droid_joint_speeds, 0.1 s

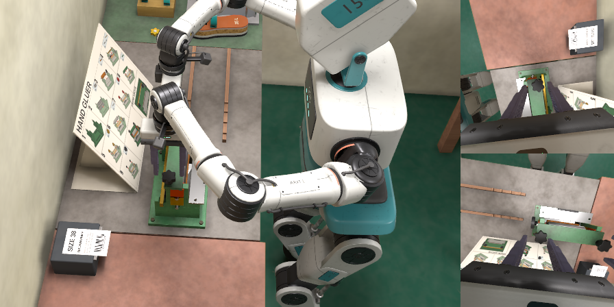R joints 103 21 -90 83 -79 97 -116, 495 -80 227, 0 -1 -100, 4 100 -1, 54. L joints 107 26 -95 85 -77 96 148, 495 124 229, 0 5 -100, 100 -2 0, 54. Torso joints 358. Base. Camera 407 1136 1616, -4 -61 -79, -100 -1 5

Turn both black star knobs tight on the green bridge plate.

[-0.03, 0.01, 0.06, 0.06, -0.01, -0.04, -0.31, 0.58, -0.01, 0.03, 0.01, -0.03, 0.04, -0.05, 0.20, 0.58, 0.000, 0.000, 0.000, 0.00]
